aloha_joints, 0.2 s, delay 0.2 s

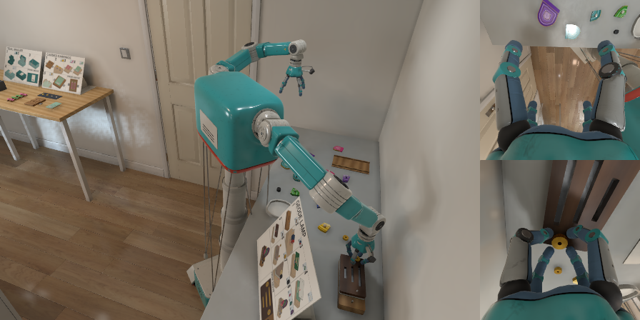R joints -11 86 -30 93 -97 50 76, 235 -610 64, 0 1 -100, -29 96 1, 33, tips 0 -23 123, 23 0 123, 0 23 123, -23 0 123. L joints 87 53 -58 104 -78 104 -18, 423 176 438, 0 0 -100, 0 -100 0, 126, tips 0 73 123, 73 0 123, 0 -73 123, -73 0 123. Torso joints 648. Base. Camera -541 -1082 1058, 38 73 -57, 89 -45 2
[1.525, 0.924, -1.006, 1.818, -1.358, 1.816, -0.320, 1.00, 0.000, 0.073, 0.123, 0.073, 0.000, 0.123, 0.000, -0.073, 0.123, -0.073, 0.000, 0.123, -0.194, 1.500, -0.527, 1.620, -1.689, 0.865, 1.318, 0.26, 0.000, -0.023, 0.123, 0.023, 0.000, 0.123, 0.000, 0.023, 0.123, -0.023, 0.000, 0.123, 0.648, 0.000, 0.000, 0.000]

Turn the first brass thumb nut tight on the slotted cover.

[1.526, 0.923, -1.006, 1.817, -1.359, 1.817, -0.320, 1.00, 0.000, 0.073, 0.123, 0.073, 0.000, 0.123, 0.000, -0.073, 0.123, -0.073, 0.000, 0.123, -0.165, 1.516, -0.573, 1.623, -1.682, 0.846, 0.439, 0.26, 0.000, -0.023, 0.123, 0.023, 0.000, 0.123, 0.000, 0.023, 0.123, -0.023, 0.000, 0.123, 0.648, 0.000, 0.000, 0.000]
